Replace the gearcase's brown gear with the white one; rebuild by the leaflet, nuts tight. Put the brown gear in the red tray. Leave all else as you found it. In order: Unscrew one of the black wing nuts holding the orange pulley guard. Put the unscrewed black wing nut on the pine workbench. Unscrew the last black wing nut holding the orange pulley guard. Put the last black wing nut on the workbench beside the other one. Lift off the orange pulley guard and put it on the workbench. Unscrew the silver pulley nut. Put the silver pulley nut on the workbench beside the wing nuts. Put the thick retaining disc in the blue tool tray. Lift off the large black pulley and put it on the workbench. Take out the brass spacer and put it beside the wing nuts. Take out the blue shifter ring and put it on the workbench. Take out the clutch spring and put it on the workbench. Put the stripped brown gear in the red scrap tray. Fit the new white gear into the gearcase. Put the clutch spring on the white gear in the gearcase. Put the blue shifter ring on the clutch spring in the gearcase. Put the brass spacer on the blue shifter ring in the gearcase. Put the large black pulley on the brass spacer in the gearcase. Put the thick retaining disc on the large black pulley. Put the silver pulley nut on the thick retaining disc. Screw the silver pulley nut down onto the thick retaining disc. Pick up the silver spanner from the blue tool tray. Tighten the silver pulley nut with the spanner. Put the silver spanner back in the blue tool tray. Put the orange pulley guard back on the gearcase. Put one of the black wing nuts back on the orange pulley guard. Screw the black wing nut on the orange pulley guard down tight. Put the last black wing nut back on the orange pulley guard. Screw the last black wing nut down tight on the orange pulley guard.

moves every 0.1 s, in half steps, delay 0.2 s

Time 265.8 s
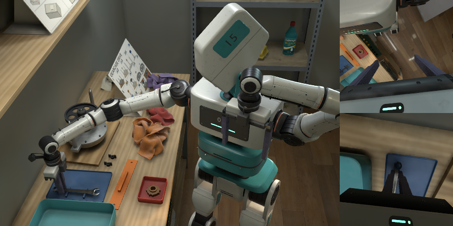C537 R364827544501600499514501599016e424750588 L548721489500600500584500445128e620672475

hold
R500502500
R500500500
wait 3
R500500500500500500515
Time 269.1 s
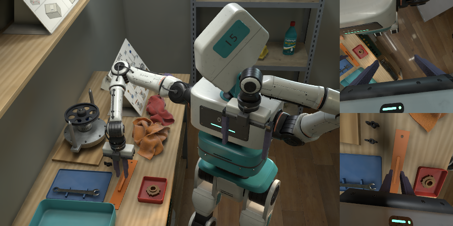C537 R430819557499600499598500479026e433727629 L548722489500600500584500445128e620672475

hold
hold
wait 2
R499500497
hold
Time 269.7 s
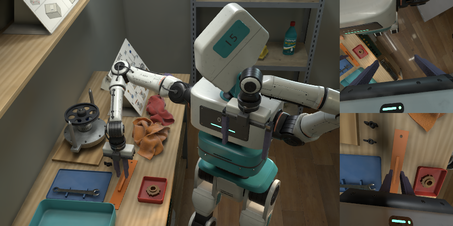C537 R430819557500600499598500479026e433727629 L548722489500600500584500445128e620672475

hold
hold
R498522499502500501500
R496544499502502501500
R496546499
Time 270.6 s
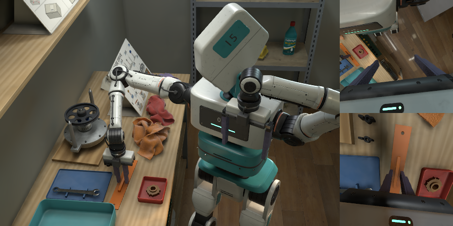C537 R429828556500600500598500478026e431733626 L548722489500600500584500445128e620672475

R500500500500500500480
hold
hold
hold
hold
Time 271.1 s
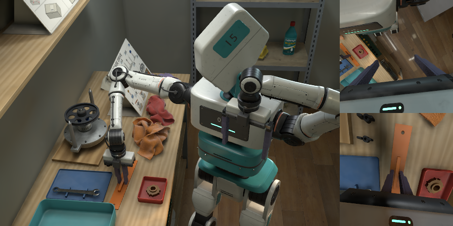C537 R429829556500600500598500478011e431733626 L548722489500600500584500445128e620672475

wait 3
R499476502
R499450502
R496428505
R494418513
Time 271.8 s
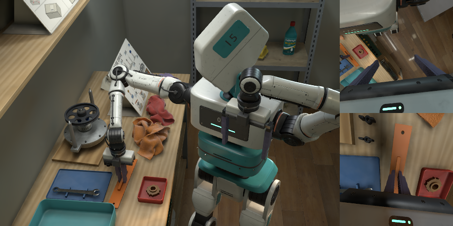C537 R429823556499600499598501478011e432730627 L548722489500600500584500445128e620672475

R484424528e525456532
R474436544e536452544
R464442562
R456444574
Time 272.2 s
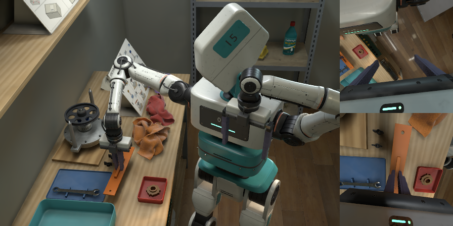C537 R426807562499600499598500478011e438720634 L548722489500600500584500445128e620672474

R455444577500498500500
R455444577
R454442579
R453442577
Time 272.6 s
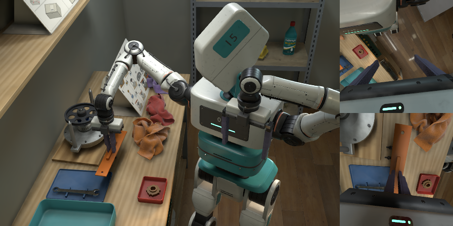C537 R416794579500600499598500479011e450708644 L548722489500600500584500445128e620672474

R455444577
R454446579
R451448581
R451450581
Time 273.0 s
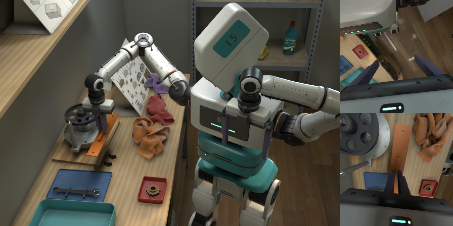C537 R406782596500600499598500479011e459703649 L548722489500600500584500445128e620672474

R451450581
R451452581
R454454579502498501500
R455456576
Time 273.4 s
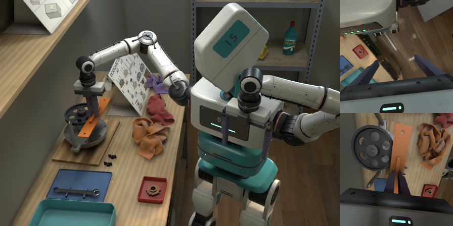C537 R395771614500600499598500479011e462703650 L548722489500600500584500445128e620672474

R465466560
R476478538
R489488520
hold
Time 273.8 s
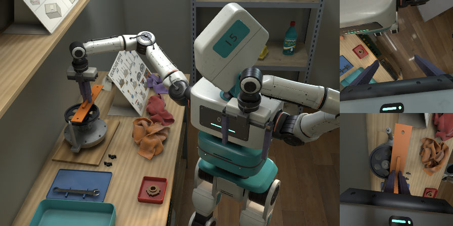C537 R387763628500600499598499480011e459703649 L548721489500600500584500445128e620672474

hold
hold
hold
R484502503
R470506507
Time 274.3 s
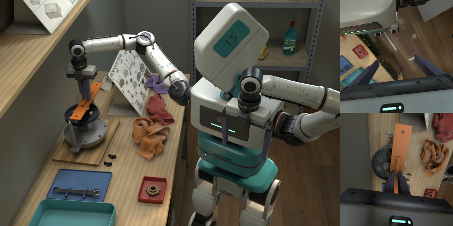C537 R387763628500600500598500480011e459703648 L548721489500600500584500445128e620672474

R464510507
R464510507
R470510507501502503500
R479510506
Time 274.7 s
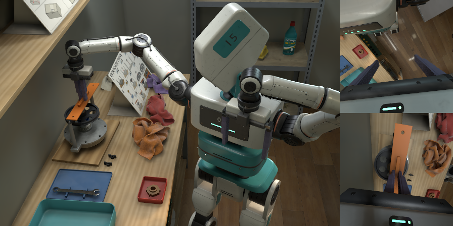C537 R381765630500600499598499480011e453705645 L548722489500600500584500445128e620672474

R489512502
R496514501
R498514499
R500514500
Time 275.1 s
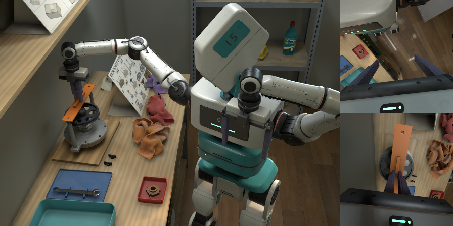C537 R377767631499600500598501479011e451707644 L548722489500600500584500445128e620672474

R500514500
R501514498
R501516498
R500514500
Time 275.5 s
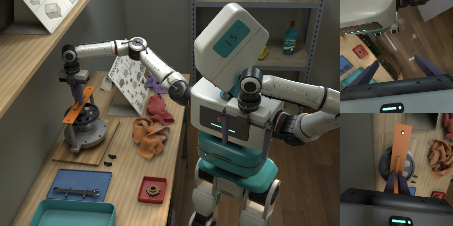C537 R377771631499600500598501479011e451708644 L548721489500600500584500445128e620672474

hold
R502502501
hold
R500502500
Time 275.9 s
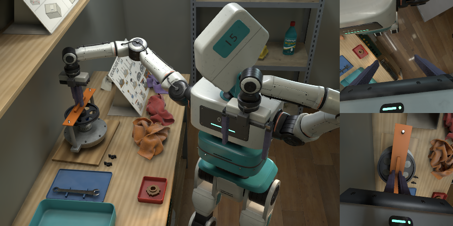C537 R377773630499600500598501479011e451708645 L548722489500600500584500445128e620672474

R500502500500500500515
hold
hold
hold
hold
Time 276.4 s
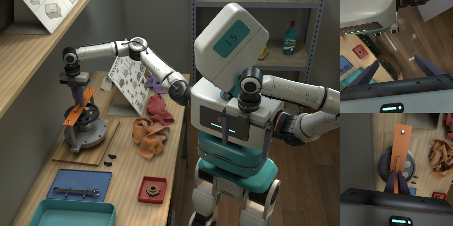C537 R377773631499600500598501479026e451708645 L548722489500600500584500445128e620672474

hold
R498496499
R498478499
R503458499501502498506
R511444493501512498500
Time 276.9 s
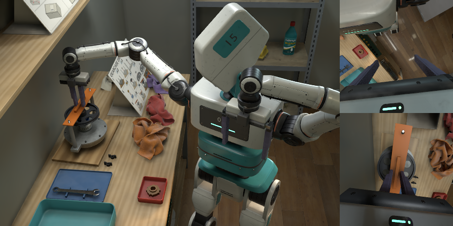C537 R377771630499600500598501479026e451708645 L548721489500600500584500445128e620672474

R520442484500524500500
R533460471500540500500
R543486462500552500500
R546518459498558499500
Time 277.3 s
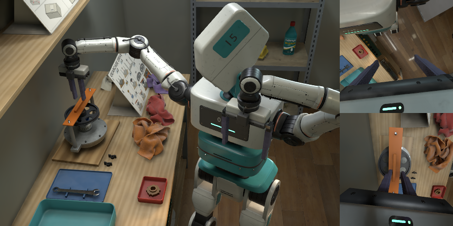C537 R381760627499600500592501462032e454704645 L548722489500600500584500445128e619672474

R546542459498558499500
R546554459498558499500
R546556459498558499500
R546556459499560497500
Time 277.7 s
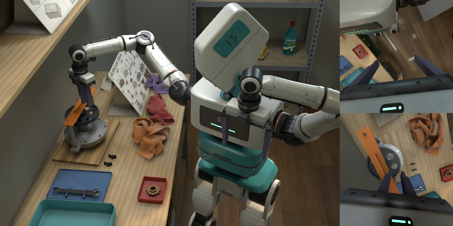C537 R391767618499600501567501426032e460701648 L548721489500600500584500445128e619672474

R546558459499560497500e511482498
R545558460498556499500
R542558464500552500500
R534568469500544500500
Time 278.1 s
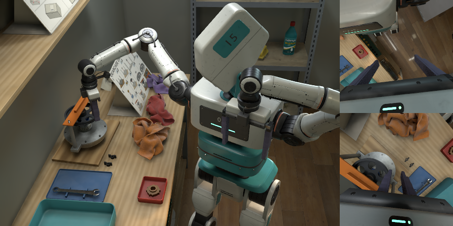C537 R401780608499600500529501404032e463697648 L548722489500600500584500445128e619672474

R525582475498534499500
R522592480498528499500
R522594480500528500500
R524592481500528500500
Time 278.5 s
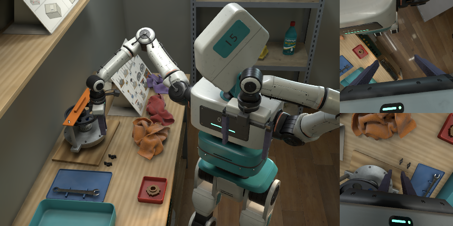C537 R408798603500600501501501400032e459698646 L548721489500600500584500445128e620672474

R521586482500526500500
R515568486499520502500
R511546491499512502500
R506522496498506499500
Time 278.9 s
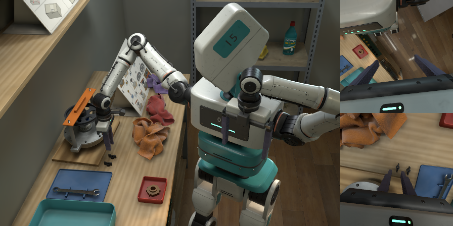C537 R412816599500600501482501402032e451703643 L548722489500600500584500445128e620672474

hold
hold
hold
hold
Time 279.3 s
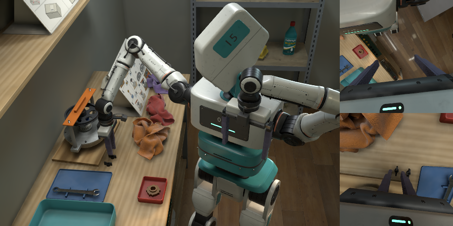C537 R413819598500600500479500402032e450704642 L548722489500600500584500445128e620672474

R498514499
R498528499
R498538499
R498538499
R500530500
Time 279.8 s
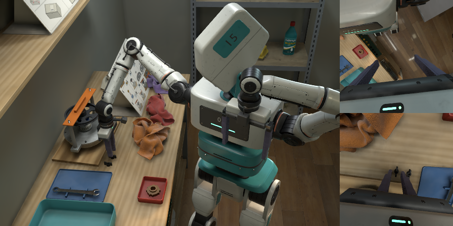C537 R412824598500600500479500402032e448706641 L548722489500600500584500445128e620672474

R502522501
hold
hold
R500500500
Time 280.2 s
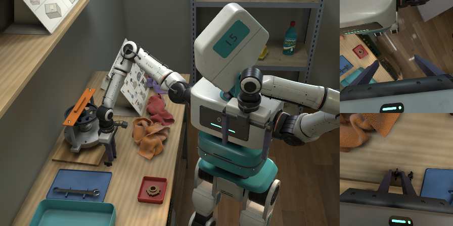C537 R412829598500600500479500402032e445709640 L548722489500600500584500445128e620672474

R500500500500500500480
hold
hold
hold
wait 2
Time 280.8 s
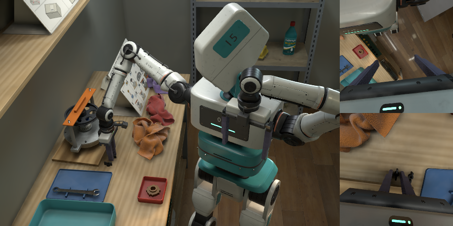C537 R412829598500600500479500402017e445709640 L548722489500600500584500445128e620672474

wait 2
R500478500
R500454500
R498438506500494500500
R496430511500484500500e539472522
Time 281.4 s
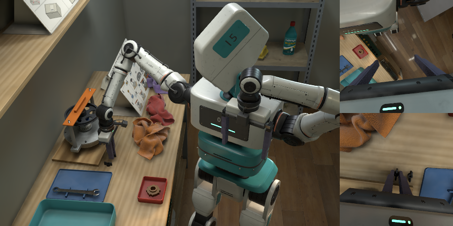C537 R412824598500600500479500402017e448706641 L548722489500600500584500445128e620672474

R490418524500468500500
R486408535500454500500
R484404541500448500500
R481404542501446498500
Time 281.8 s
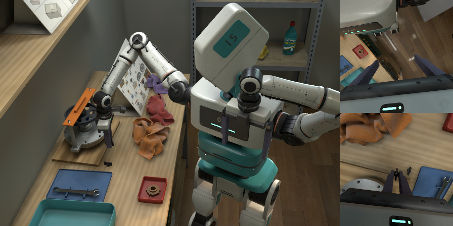C537 R410806603499600500502500400017e458699646 L548722489500600500584500445128e620672474

R481408542501446498500
R483414543500446500500
R480430552502434501500
R474448563502420501500
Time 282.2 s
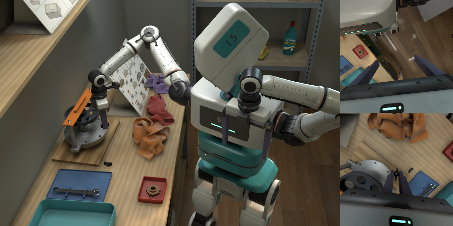C537 R406786613499600499542500409017e468696650 L548722489500600500584500445128e620672474

R469460572503406499500
R467464578502398501500
R467464579502396501500
R468464580502398501500
